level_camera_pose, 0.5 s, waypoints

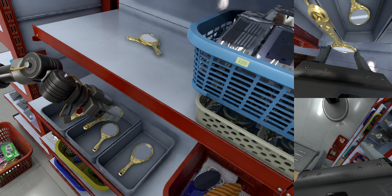R -234 104 53, 0 100 0, -10 0 99, 110. L -70 488 494, 68 67 31, -43 1 90, 74. Camera 1472, 7 64 76, 99 -11 0
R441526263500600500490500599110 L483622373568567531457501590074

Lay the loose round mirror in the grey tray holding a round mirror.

L485641385554570546435500576061
